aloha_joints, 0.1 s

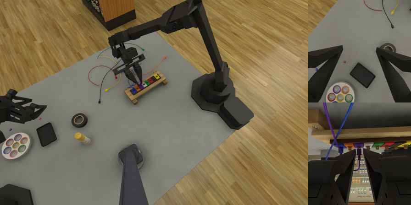R joints 39 34 88 29 104 -152, 261 -184 62, -81 -6 -59, 9 -100 -2, 15. L joints 40 -11 128 13 30 157, 336 207 128, 35 -44 -83, -80 -59 -2, 66. Camera -107 -33 647, 38 -24 -90, -53 -85 0
[0.702, -0.190, 2.235, 0.223, 0.521, 2.741, 1.00, 0.685, 0.599, 1.538, 0.498, 1.820, -2.650, 0.22]

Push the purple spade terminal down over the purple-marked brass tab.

[0.702, -0.190, 2.235, 0.223, 0.521, 2.741, 1.00, 0.706, 0.512, 1.594, 0.461, 1.739, -2.623, 0.36]
